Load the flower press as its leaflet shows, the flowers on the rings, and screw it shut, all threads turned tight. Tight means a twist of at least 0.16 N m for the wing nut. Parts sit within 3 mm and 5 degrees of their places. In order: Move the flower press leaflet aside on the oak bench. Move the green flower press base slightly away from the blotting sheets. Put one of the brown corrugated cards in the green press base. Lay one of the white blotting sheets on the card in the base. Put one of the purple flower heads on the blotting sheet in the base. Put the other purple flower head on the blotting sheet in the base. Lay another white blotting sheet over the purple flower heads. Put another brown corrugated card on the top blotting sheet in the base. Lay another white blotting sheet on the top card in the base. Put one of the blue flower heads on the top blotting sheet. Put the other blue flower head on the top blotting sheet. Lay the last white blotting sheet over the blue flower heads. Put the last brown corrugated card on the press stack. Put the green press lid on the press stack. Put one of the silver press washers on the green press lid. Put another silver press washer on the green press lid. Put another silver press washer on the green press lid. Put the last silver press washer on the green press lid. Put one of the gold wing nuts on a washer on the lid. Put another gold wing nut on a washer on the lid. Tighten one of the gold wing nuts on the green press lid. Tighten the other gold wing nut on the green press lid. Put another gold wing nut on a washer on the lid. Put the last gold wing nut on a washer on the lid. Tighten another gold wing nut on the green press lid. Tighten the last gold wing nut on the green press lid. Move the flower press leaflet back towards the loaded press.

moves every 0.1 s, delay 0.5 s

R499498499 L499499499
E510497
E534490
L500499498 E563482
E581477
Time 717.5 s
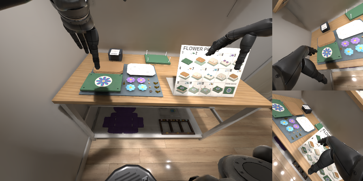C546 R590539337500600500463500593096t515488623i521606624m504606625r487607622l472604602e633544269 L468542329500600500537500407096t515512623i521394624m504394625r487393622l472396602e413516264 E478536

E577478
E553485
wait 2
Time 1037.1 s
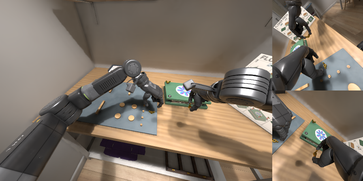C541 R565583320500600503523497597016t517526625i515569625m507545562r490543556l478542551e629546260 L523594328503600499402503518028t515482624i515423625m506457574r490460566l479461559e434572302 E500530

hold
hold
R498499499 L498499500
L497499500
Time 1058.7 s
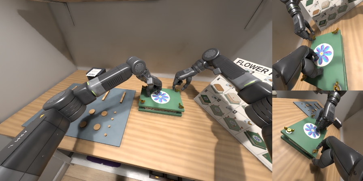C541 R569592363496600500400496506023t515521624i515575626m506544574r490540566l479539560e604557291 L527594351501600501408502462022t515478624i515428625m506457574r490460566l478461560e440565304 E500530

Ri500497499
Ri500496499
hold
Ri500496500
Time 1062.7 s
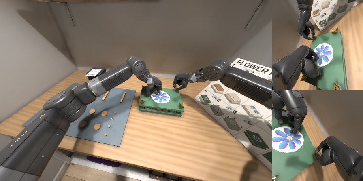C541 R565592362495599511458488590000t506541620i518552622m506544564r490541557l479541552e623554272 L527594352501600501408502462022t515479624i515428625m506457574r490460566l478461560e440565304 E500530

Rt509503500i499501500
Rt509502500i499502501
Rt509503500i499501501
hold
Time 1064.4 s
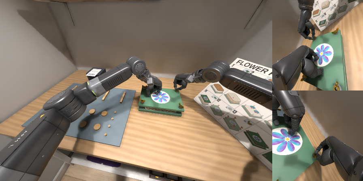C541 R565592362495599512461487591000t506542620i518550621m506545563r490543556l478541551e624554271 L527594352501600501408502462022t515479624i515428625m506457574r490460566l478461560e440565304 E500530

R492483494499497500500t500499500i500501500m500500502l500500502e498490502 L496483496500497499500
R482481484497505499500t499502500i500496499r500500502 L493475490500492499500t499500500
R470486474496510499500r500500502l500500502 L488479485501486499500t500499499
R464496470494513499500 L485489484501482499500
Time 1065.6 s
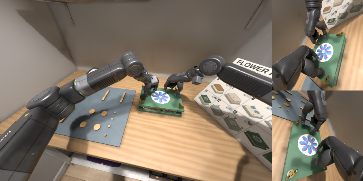C541 R550589349498600503424497565022t515521625i515573625m507543574r490540566l479539560e621552275 L521586344502600502423503436022t515479624i515428625m506457574r490460566l478461560e430561303 E500530

L489508488499487500500
Rt501499500 L493513493499493500500
L497514497
hold
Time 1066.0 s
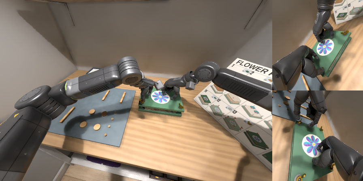C541 R548594348498600501426498567021t514522624i515573625m507543574r490540566l479539560e621554275 L515586338502600503444503417022t515479624i515428625m506457574r490460566l478461560e425560302 E500530

L500502500
hold
hold
Rt500501501i500498500
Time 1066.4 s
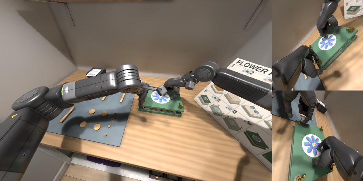C541 R548594348499600501426498567021t515522624i515573625m507543574r490540566l479539560e620554276 L511589333502600503460503408022t515479624i515428625m506457574r490460566l478461560e423561302 E500530

Rt501507499i501492499m500500499r500500498l500500499
Rt501514497i502486497m500500497r500500497l500500497 L500499498
Rt501499500i500502500m500500501r500500501l500500501 L501499493
Rt500497501r500500502l500500501 L502499488
Rt500494502 L498499485
Rt500494502i499503501 L492499485i500503500e492497498
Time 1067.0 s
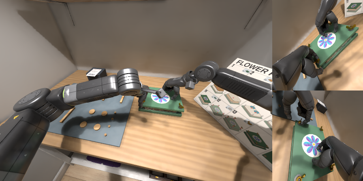C541 R548594348499600501426498567021t515522624i515572625m507543574r490540566l479539560e620554276 L510591333501600502460503408022t515479624i515428625m506457574r490460566l478461560e423562301 E500530

Rt500494501 L486499489
Rt500494501 L483499495i501506500
Rt500493501 L482499502i501507500
L484499508
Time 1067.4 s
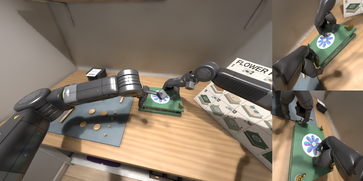C541 R548594348498600501426498567016t515525623i516569625m507543574r490540566l479539559e620554276 L511591331501600503460503408023t515479624i515425625m506457574r490460566l478461560e423562301 E500530

L489499513i499503500
Rt500492501 L494500517
L501500517i499498500
Rt501491502 L507500515i499495500
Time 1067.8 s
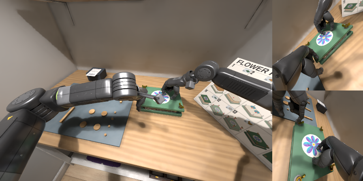C541 R548594348498600501426498567019t515524624i515572626m507543574r490540566l479539559e620554276 L507591327501600503460503408023t515479624i515426626m506457574r490460566l478461560e419561300 E500530

L513500510i499493500
L516500505i498492501
Rt501491501 L517500497i499492501
L515499491i499494500
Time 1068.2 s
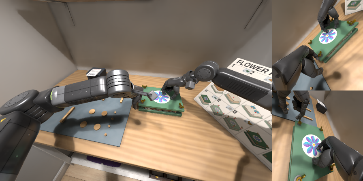C541 R548594348498600501426498567019t515523624i515572626m507543574r490540566l479539559e621554276 L503591331501600502460503408019t515479624i516434625m506457574r490460566l478461560e416562299 E500530

L511499486i500496500
L506498483
Rt501491500 L499499482i501502500
L493499483i502505500e492497498
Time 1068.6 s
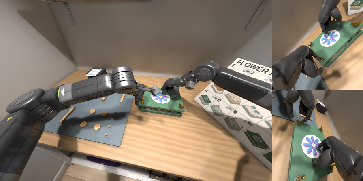C541 R548593348498600501426498567021t514522625i515572626m507543574r490540566l479539559e621554276 L507591335501600502460503408021t515479624i515430625m506457574r490460566l478461560e420562300 E500530

L487499488i502507500
Rt501490501 L484499493i501509500
L482499501i501510499
L483499506i500508499
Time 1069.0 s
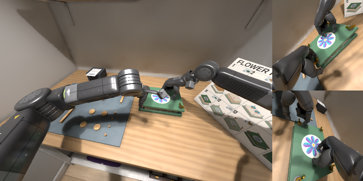C541 R548593348498600501426498567021t515522625i515572626m507543574r490540566l479539559e620554275 L511591331501600503461503408025t515479624i513421625m506457574r490460566l478461560e424562301 E500530

Rt501490501 L487499513i499505499
L493500516i499501500
L500500517i499498500
L506500515i499495501
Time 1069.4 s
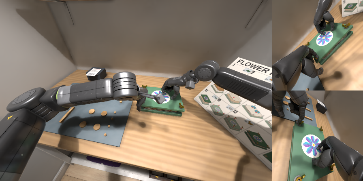C541 R548593347498600501426498567021t515522624i515572626m507543574r490540566l479539559e620554275 L508591327502600503460503408024t515479624i516423626m506457574r490460566l478461560e419561300 E500530

L512500511i498493501
L515500506i498492501
Rt501493501 L517500499i499491501
L516499492
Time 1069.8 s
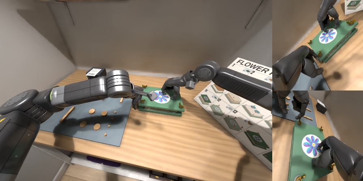C541 R548593348498600501426498567022t515521624i515572626m507543574r490540566l479539559e621554276 L503591331502600502460503408019t515479624i516434624m506457574r490460566l478461560e416562299 E500530

Rt501494501 L512499486i500496501
Rt500495501i500500499 L507499483
L500499482
L494499483i502504500
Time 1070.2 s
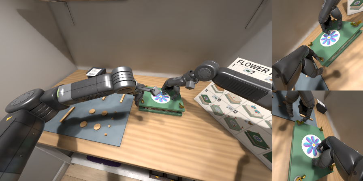C541 R548593348498600501426498567023t515519624i515572626m507543574r490540566l479539559e621554275 L507591335501600502460503408020t515479624i515431625m506457575r490460566l478461560e420562300 E500530

Rt500495501 L487499488i502506499e488497496
Ri500500501 L484499493i501508499
L482499500i501509499
Rt500495501 L483499505i500508499
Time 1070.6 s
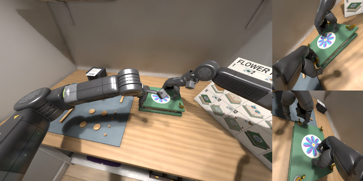C541 R548593347498600501426498567023t515520624i515572625m507543575r490540566l479539559e620554275 L511591331501600503461503408025t515479624i514422626m506457575r490460566l478461560e424562301 E500530

L487499512i500506499
Rt500495501 L492500516i499502499
L499500517
Rt500495501 L504500516i498496501
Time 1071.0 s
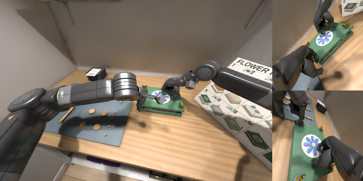C541 R548593347498600501426498567022t516521624i515572625m507543575r490540566l479539559e620554275 L508591327502600503460503408024t515479624i516423626m506457575r490460566l478461560e419561300 E500530

L510500512i498494501
L514500507i498492502
Rt500496501 L517500500i499491501
L516499494i499492501
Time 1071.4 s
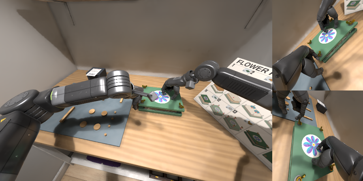C541 R548593348498600501426498567022t515521625i515572626m507543575r490540566l479539559e621554276 L504591330502600502460503408019t515479624i517434624m506457575r490460566l478461560e416562299 E500530

Rt500497500 L513499488
L508499484
L501499482i501501500
Rt500498500 L495499482i502504500
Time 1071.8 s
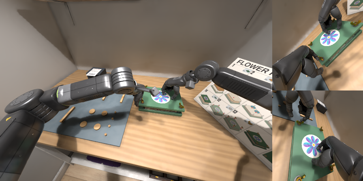C541 R548593348499600501426498567023t515520625i515572626m507543575r490540566l479539559e621554276 L507591335501600502460503408020t515479624i515432625m506457574r490460566l478461560e420562300 E500530

L489499486i502506500
Rt499498500 L485499491i501508499e486498495
L483499499i501510499
L483499505i500509499
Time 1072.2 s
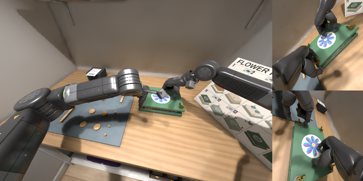C541 R548593347499600501426498567023t515520625i515572626m507543575r490540566l479539559e620554275 L511592332501600503461503408025t515479624i513422626m506457575r490460566l478461560e423562301 E500530

Rt499497501 L486500511i500506499
L490500515i499503500
Ri500500499 L497500517i499499500
L503500517
